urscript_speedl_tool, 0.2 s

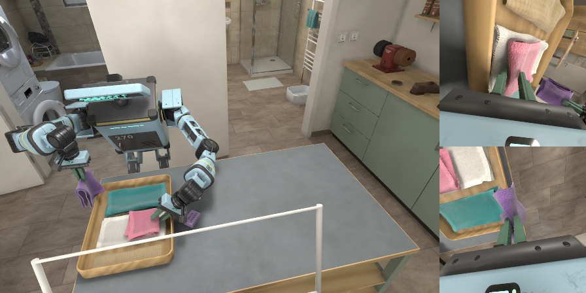R -601 710 763, -1 100 1, -99 -1 -16, 7. L -298 860 665, -76 63 -13, -63 -77 -11, 24. Base. Camera 910, -3 60 80, 100 4 0

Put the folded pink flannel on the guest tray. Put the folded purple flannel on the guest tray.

speedl(in_tool([0.000, 0.000, 0.000, 0.00, 0.00, 0.00]), a=5) # right
rq_move(245) # right
speedl(in_tool([0.000, -0.003, -0.010, 0.00, 0.00, 0.00]), a=5) # left
rq_move(199) # left
set_base([0.000, 0.000, 0.00])
